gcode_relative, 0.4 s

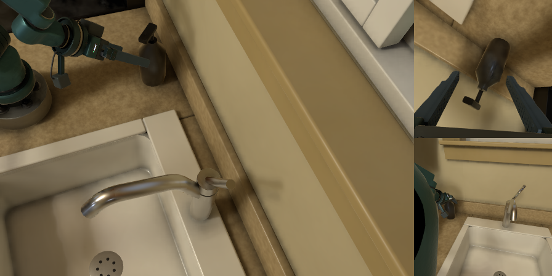R 222 147 137, 43 60 -68, -90 29 -32, 80. Camera 535 -341 795, -11 49 -86, 92 39 11

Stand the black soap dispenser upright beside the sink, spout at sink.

G91 G1 X2.5 Y26.5 Z-12.4 A4.0 B8.2 C-10.6 S80.0
